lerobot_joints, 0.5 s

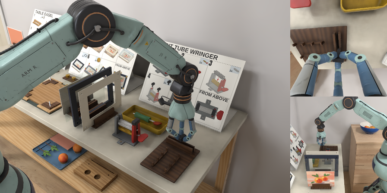R joints 13 48 75 -4 49 10, 575 -153 61, -1 -8 -100, 94 -34 1, 12, tips 0 -12 144, 9 5 144, -17 8 146. Torso joints 281. Base. Camera -18 -660 697, 55 66 -52, 77 -64 0
{"j1.pos": 12.6, "j2.pos": 48.1, "j3.pos": 75.1, "j4.pos": -3.7, "j5.pos": 49.3, "j6.pos": 9.6, "grip.pos": 8, "thumb_x.pos": 0.0, "thumb_y.pos": -12.0, "thumb_z.pos": 143.8, "index_x.pos": 8.9, "index_y.pos": 5.1, "index_z.pos": 143.9, "middle_x.pos": -17.4, "middle_y.pos": 7.8, "middle_z.pos": 145.7, "t1.pos": 280.8, "forward.pos": 0.0, "left.pos": 0.0, "turn_left.pos": 0.0}

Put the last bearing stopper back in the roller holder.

{"j1.pos": 13.0, "j2.pos": 49.0, "j3.pos": 74.3, "j4.pos": -2.8, "j5.pos": 49.8, "j6.pos": 2.9, "grip.pos": 9, "thumb_x.pos": -2.0, "thumb_y.pos": 4.1, "thumb_z.pos": 133.8, "index_x.pos": -15.1, "index_y.pos": 6.1, "index_z.pos": 130.9, "middle_x.pos": 19.5, "middle_y.pos": -13.2, "middle_z.pos": 112.8, "t1.pos": 280.8, "forward.pos": 0.0, "left.pos": 0.0, "turn_left.pos": 0.0}
